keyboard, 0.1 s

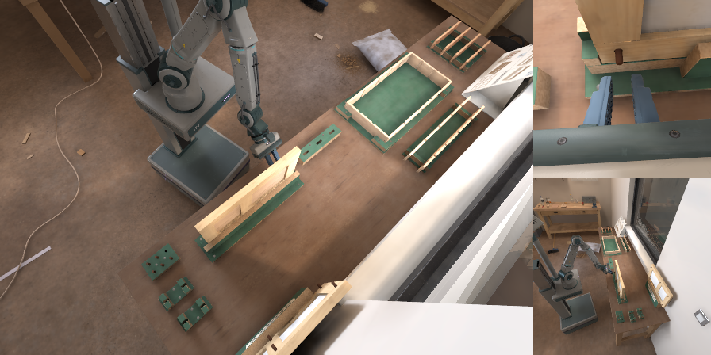R 92 970 461, 47 70 -53, -75 0 -66, 19. Base. Camera 1041, 5 92 39, 100 -5 0

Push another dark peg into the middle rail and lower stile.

> a10 q2 j2
